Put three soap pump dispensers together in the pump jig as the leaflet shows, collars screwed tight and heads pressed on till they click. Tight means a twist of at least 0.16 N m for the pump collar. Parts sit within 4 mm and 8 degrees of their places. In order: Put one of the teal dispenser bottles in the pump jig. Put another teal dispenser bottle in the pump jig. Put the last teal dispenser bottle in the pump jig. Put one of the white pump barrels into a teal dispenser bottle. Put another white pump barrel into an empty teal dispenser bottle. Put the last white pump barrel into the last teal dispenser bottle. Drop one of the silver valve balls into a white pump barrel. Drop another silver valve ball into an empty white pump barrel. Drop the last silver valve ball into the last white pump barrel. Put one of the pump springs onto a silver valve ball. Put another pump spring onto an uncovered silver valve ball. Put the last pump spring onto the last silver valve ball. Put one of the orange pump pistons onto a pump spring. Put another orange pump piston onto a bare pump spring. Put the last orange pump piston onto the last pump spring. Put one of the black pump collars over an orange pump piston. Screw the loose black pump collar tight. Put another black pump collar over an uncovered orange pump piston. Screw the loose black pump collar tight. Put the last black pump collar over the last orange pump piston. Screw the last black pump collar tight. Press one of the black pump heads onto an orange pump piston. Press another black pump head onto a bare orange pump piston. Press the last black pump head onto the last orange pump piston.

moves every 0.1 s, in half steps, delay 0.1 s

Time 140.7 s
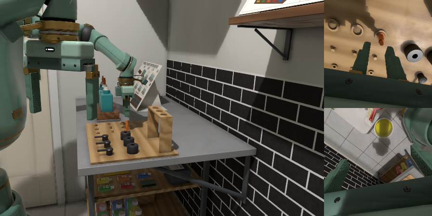C514 R456534364499600500404499529110e412506313 L465578515499600500531501405028e415493558

hold
hold
hold
L501532502
L500562503
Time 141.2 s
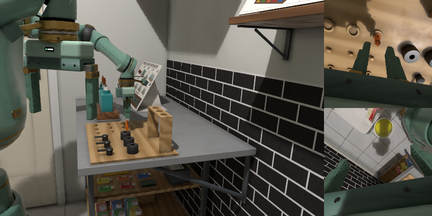C514 R456534364499600500404499529110e412506313 L466580515500600500531500405028e416494558

L498556501
L500530500
L499512498
hold
hold
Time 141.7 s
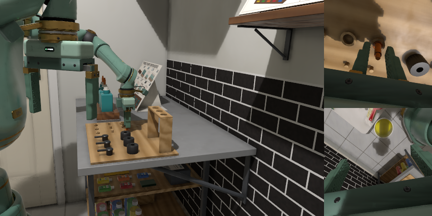C514 R456534364499600500404499529110e412506313 L465589515500600500531500405028e417498556

L500498500500500500472
hold
hold
hold
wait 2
L498480501
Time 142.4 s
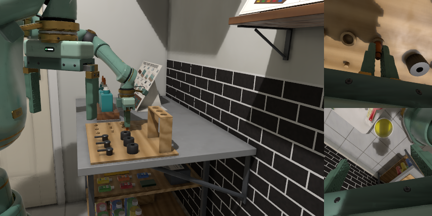C514 R456534364499600500404499529110e412506313 L465588515500600500531500405011e417498556

L497460505e492472512
L486438523
L472426543500500500500
L460428561
L454438572
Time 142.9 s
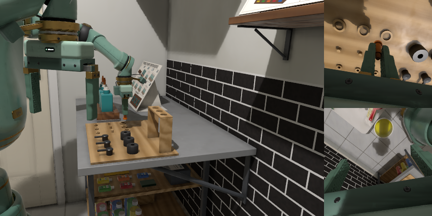C514 R456534364499600500404499529110e412506313 L459571526501600500531500405011e407490565

L452444579
L452444579
L452444579
L449444579
L449444579501500502500
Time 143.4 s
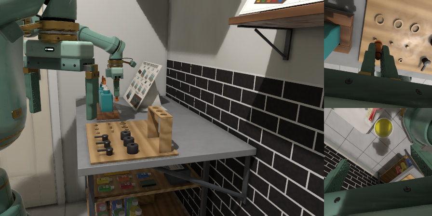C514 R456534364499600500404499529110e412506313 L448557544501600500531499405011e383486574

L451446580
L450452583
L451460580
L459474565
L470488548
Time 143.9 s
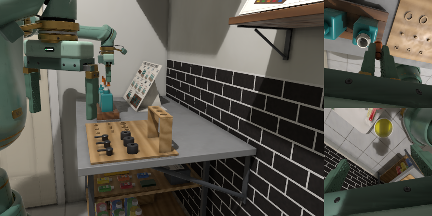C514 R455534364499600500404499529110e412506313 L436546564501600499531499405011e364486576

L485496526
hold
hold
hold
L497506500
L496514501
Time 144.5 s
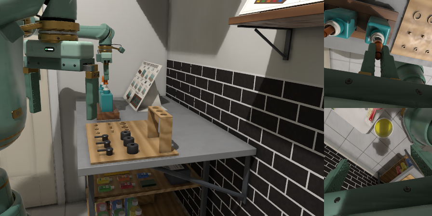C514 R456534364499600500404499529110e412506313 L434546568500600500531500405011e361486576

L497516500
L498514501
L500514500
L500518500
L500520500
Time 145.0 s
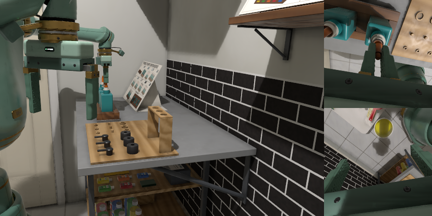C514 R456534364499600500404499529110e412506313 L433551568500600500531500405011e362486576

L500516500
L500508500
hold
hold
L499500498500500500517
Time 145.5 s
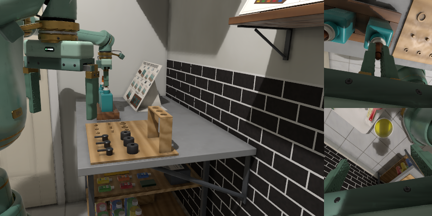C514 R456534364499600500404499529110e412506313 L433553568500600500531500405011e362487576

hold
hold
L500498500
L500494500
L500478500
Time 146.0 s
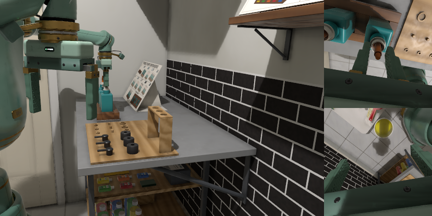C514 R456534364499600500404499529110e412506313 L433553568500600500531500405028e362487576

L500458497500496500500
L505436485500482500500
L512430468500464500530
L525470441498450501500
L537520417498442501500
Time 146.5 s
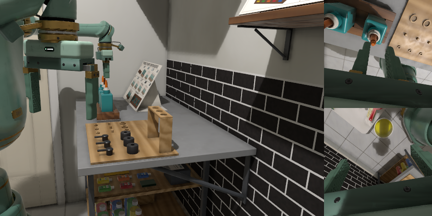C514 R455534364499600500404499529110e412506313 L436540561501600500553500415058e365485576

L540550406498438501500
L540554409498434501500e577496494
L540556409497430500500e584494487
L539556410499428498500
L539556410499428498500
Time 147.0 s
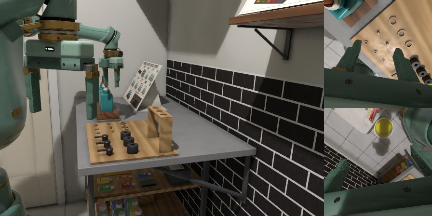C514 R456534364499600500404499529110e412506313 L446553539499600500590501456058e387485573

L540556409499428498500
L539556410499428498500
L539558410497432500500
L539556410497436500500
L539556410499440498500e585518436
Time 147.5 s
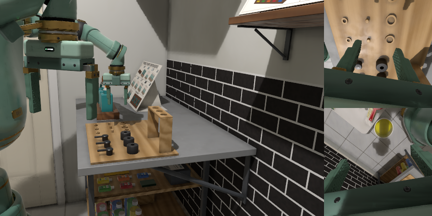C514 R456534364499600500404499529110e412506313 L457569515499600500598501520058e411489562

L539556410499446498500
L538554413499454498500
L530544431499474498500
L520530453499492498500
L511516477
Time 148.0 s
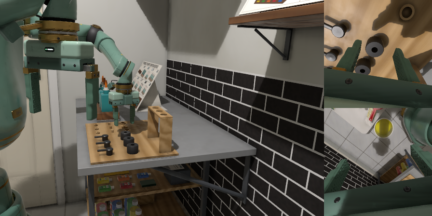C514 R456534364499600500404499529110e412506313 L466582494499600500584500555058e428495545

L503504492
hold
hold
L498528501
L497552500
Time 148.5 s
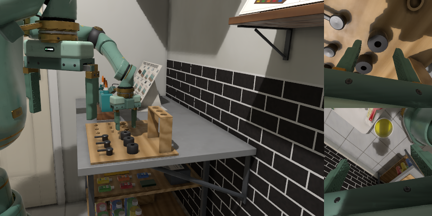C514 R456534364499600500404499529110e412506313 L467585492500600500584500555058e428497544

L499546498
L500522500
L498508501
hold
hold
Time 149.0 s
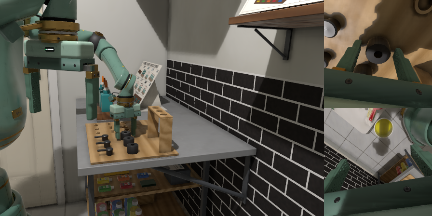C514 R456534364499600500404499529110e412506313 L467592492500600500584500555058e428501543

L500498500500500500460
L500498500500500500460
L500498500500500500460
L500500500500500500490
L500500500500500500490
L499500498500500500490
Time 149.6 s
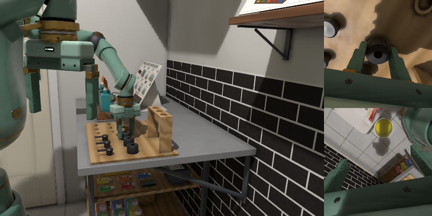C514 R456534364499600500404499529110e412506313 L467592492500600500584500555039e428501542

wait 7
L498498501
hold
hold
hold
L497480503500480500500
L494458511500458500500
L485440534500446500500
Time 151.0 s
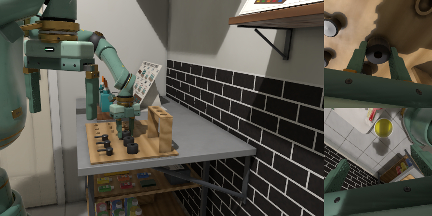C514 R456534364499600500404499529110e412506313 L466588493500600500575500567039e428498544

L473434561500442500500
L466434577498438501500e444448567
L465438584498432501500
L462442587500428503500
L462444587500426503500
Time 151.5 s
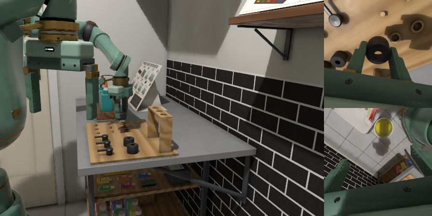C514 R456534364499600500404499529110e412506313 L458571513501600500524500597039e412486561

L461442590498422501500
L463442588498420501500
L462442587500418503500
L463442588500416503500
L463444588500414503500
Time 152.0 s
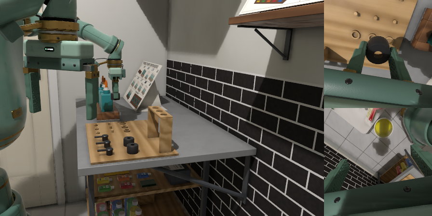C514 R456534364499600500404499529110e412506313 L448555536501600499451501587039e388482573

L461444590501414502500
L461448592501414502500
L461454595498414501500
L458462598498416501500
L458472601501418502500
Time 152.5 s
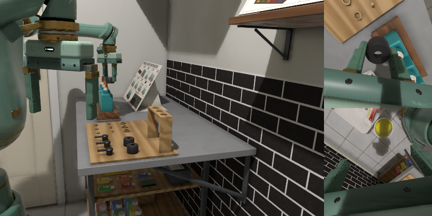C514 R456534364499600500404499529110e412506313 L439543558501600499406501534039e366486576

L458482603501420502500e448524495
L456490605501424502500e456524496
L456496605500426500500e464522495
L456500605500430500500
L456502605501434502500
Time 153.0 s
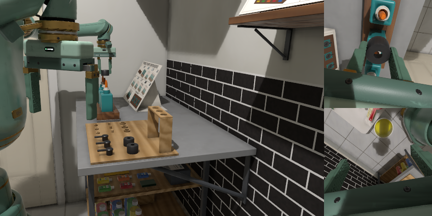C514 R456534364499600500404499529110e412506313 L428540585501600499407500464039e355491575

L456504605501438502500
L455502603501444502500
L456502599501452502500e502504499
L466502580503470500500
L478500557
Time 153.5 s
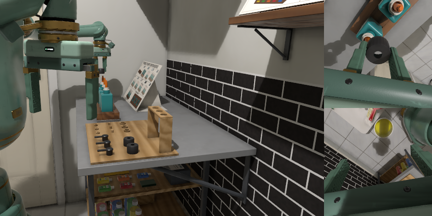C514 R455534364499600500404499529110e412506313 L416541613500600499437500422039e354492575

L488498529
L495498510
hold
hold
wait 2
L500500500
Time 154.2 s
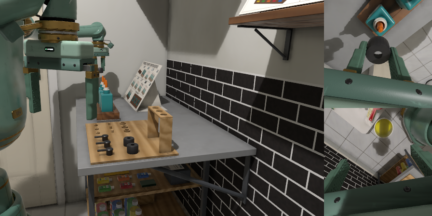C514 R456534364499600500404499529110e412506313 L415540617500600500438500422038e355491575

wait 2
L500498500
hold
L502500499
L515508490
L530518479
L527534482
L515546490
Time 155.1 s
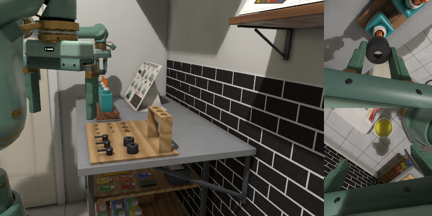C514 R456534364499600500404499529110e412506313 L419545614500600501438500422039e357490576

L503546497
L499542498
L499536498
L499530498
L498522501
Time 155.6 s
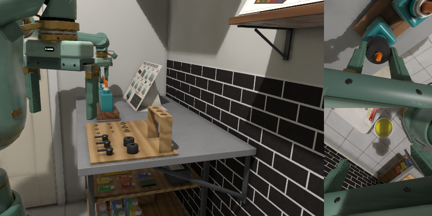C514 R456534364499600500404499529110e412506313 L420556613500600500438500422039e358490576

L498512501499508498500
L498512501500546500500
L498512501500586500500e499508498
L500512503500604500500e499508498
L500512503502610499500e497508500
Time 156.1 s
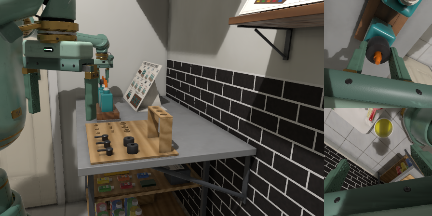C514 R455534363499600500404499529110e412506313 L420556613500600500404500473038e359491576

L500514503502612499500e497506500
L500514503500612500500e499506498
L500514503500610500500
L500514503498610501500
L501512502498612501500
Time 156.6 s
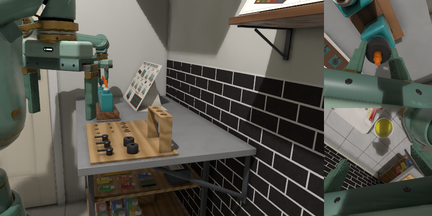C514 R456534364499600500404499529110e412506313 L420557613499600500427499568039e359491576

L502502499502610499500
L500502500502610499500
L500502500502610499500
L500502500502610499500
L500502500503610500500
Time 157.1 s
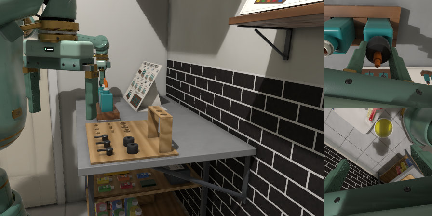C514 R456534364499600500404499529110e412506313 L420558613500600500510500600038e358491576

L501502502503608500500
L501502502503608500500
L501502502503610500500
L500502503503612497500e496512498
L500502503503610497500
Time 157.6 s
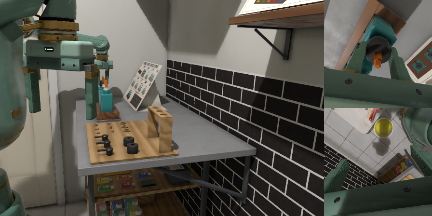C514 R456534364499600500404499529110e412506313 L419558613499600499590501544038e359491576

L501502502504610499500
L501502502503610497500
L500502503503608497500
L501502502503610497500
L501502502503610497500
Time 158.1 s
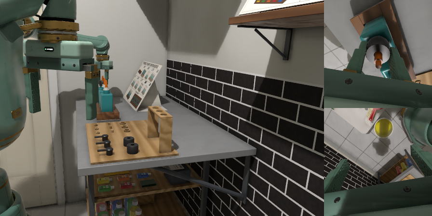C514 R455534364499600500404499529110e412506313 L419558613499600499585501447039e359491576

L501502502503610497500
L501502502502602496500
L501502502502566496500
hold
hold
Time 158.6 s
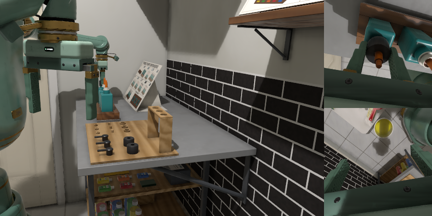C514 R455534364499600500404499529110e412506313 L419558613499600500531500405039e359491576

hold
L501502502500500497510
hold
hold
hold
L500498500500476500500
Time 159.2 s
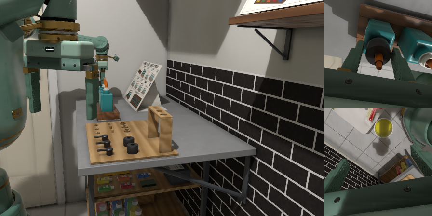C514 R456534364499600500404499529110e412506313 L419558613500600500531500405049e358492576

L500498500500434500500e499504498
L500500500500406500500
L502500499499396498500
L499498498497396500500
L499498498497396500500
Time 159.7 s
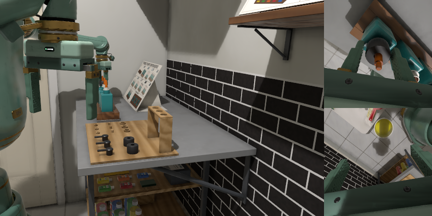C514 R456534364499600500404499529110e412506313 L419558613500600500590500456049e358491576

L500500500500396500500e503502500
L500500500500394500500
L500498500499394498500
L500498500497396500500
L500500500497396500500
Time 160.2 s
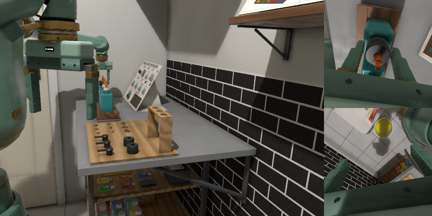C514 R456534364499600500404499529110e412506313 L420558613500600500586500550049e358490576

L500500500498394501500
L500498500500394500500e499500498
L500498500499396498500
L497500500497396500500
L497500500497396500500
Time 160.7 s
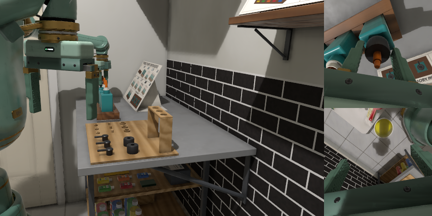C514 R456534364499600500404499529110e412506313 L420558613500600500506500600049e359489576

L500500500499396498500e500502500
L500498500500396500500
L500498500497394500500
L499500498497394500500
L499500498499396498500
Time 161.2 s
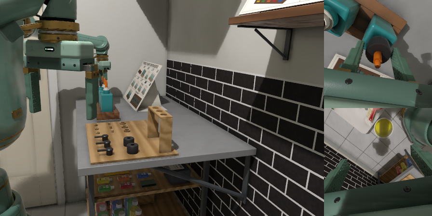C514 R456534364499600500404499529110e412506313 L420558613500600500420500560049e359489576

L500498500500396500500e499504496
L498498501497396500500
L500500500499396498500
L499500498500420500500
L499498498500460500500
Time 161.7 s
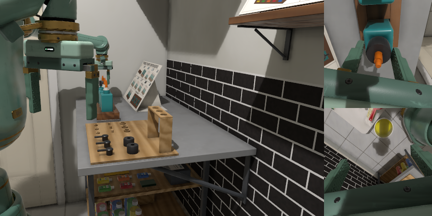C514 R456534364499600500404499529110e412506313 L420558613500600500402500479049e359489576

hold
hold
L500500500500500500460
L500500500500500500460
L500500500500500500460
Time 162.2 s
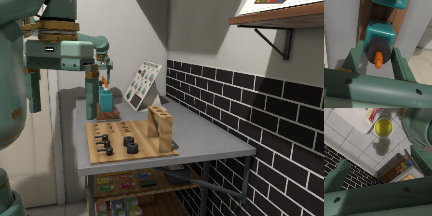C514 R456534364499600500404499529110e412506313 L420558613500600500405500469039e359488576

L500500500500500500490
L500500500500526500490
L500500500500570500490
L500500500500600500500
L500500500503612500500
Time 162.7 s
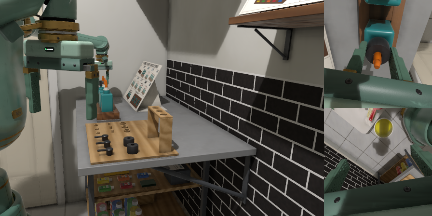C514 R456534364499600500404499529110e412506313 L420558613500600500401500513039e359488576

L500500500503612500500e497508497
L498500501503612500500
L498500501503612500500
L500500500503612500500
L501500502503612500500
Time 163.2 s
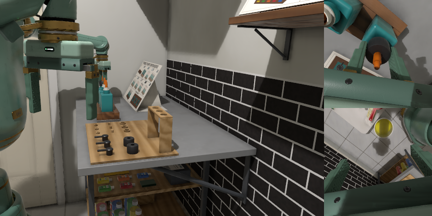C514 R456534364499600500404499529110e412506313 L419558613500600499452501588039e359489576

L501500502503612500500
L501500502504612499500e496508498
L501500502504612499500
L501500502503612497500
L501500502503614497500
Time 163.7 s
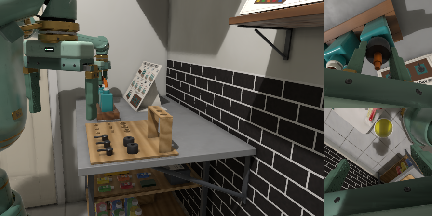C514 R456534364499600500404499529110e412506313 L419558613499600499560501580039e359490576

L501500502503614497500
Re498500501 L501500502503612497500e493510498
L503500503505610496500
L504500502505612496500
L503502500503612497500
